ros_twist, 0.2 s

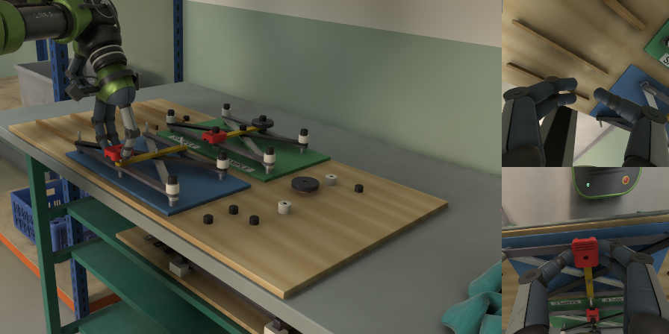R 333 -179 79, 2 1 -100, 1 100 1, 31, tips 0 -24 145, 12 24 146, -12 24 146. L 439 87 107, 0 0 -100, 41 -91 0, 21, tips 0 20 129, 12 -19 131, -12 -19 131. Base. Camera -161 -1029 429, 65 66 -37, 72 -69 4

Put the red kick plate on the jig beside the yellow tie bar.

right_twist: {linear: {x: -0.003, y: -0.003, z: -0.008}, angular: {x: 0.00, y: 0.00, z: 0.00}}
right_gripper: {position: 0.016}
right_thumb: {thumb_x: 0.000, thumb_y: 0.000, thumb_z: 0.000}
right_index: {index_x: 0.000, index_y: 0.000, index_z: 0.000}
right_middle: {middle_x: 0.000, middle_y: 0.000, middle_z: 0.000}
left_twist: {linear: {x: 0.000, y: 0.000, z: 0.000}, angular: {x: 0.00, y: 0.00, z: 0.00}}
left_gripper: {position: 0.021}
left_thumb: {thumb_x: 0.000, thumb_y: 0.000, thumb_z: 0.000}
left_index: {index_x: 0.000, index_y: 0.000, index_z: 0.000}
left_middle: {middle_x: 0.000, middle_y: 0.000, middle_z: 0.000}
cmd_vel: {linear: {x: 0.000, y: 0.000}, angular: {z: 0.00}}
